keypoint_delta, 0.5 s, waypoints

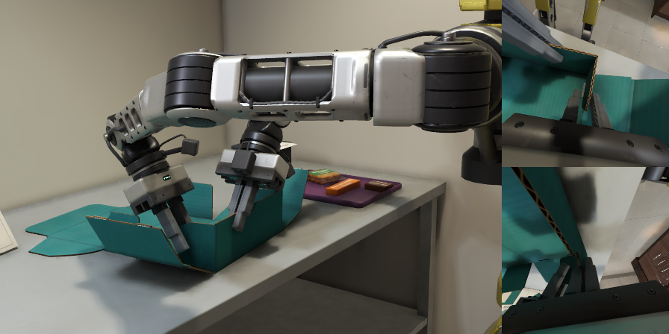R -34 337 1044, -31 80 -51, 86 1 -50, 3. L -114 361 1020, 43 87 -25, -50 0 -86, 20. Base. Camera 406, -1 23 97, 100 3 0

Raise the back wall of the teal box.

R499501501506501498498501502 L489492506461515492488515537 B500500500
